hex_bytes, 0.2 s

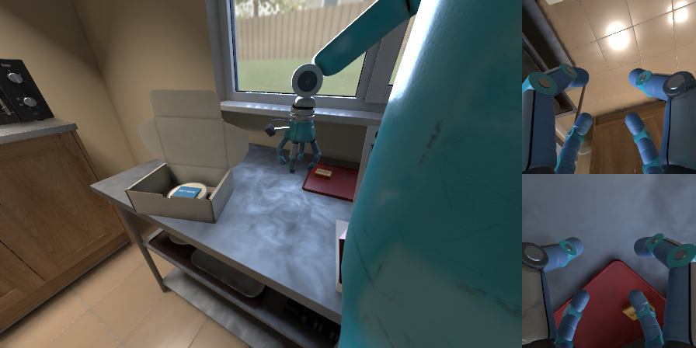R 104 229 457, 0 100 0, 43 0 90, 64, tips 0 -39 123, 39 0 123, 0 38 123, -39 0 123. L -304 96 -55, -6 100 4, -5 4 -100, 52, tips 0 33 123, 33 0 123, 0 -33 123, -33 0 123. Base. Head -56 30. Camera 344, 0 50 87, 100 0 0

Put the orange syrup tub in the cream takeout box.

721AAC8547FC80B85F89A80080C7FF7F18007FC8007F27FD80E8007FC800800800800800800941800800800800800800800800800800800800800800800800800
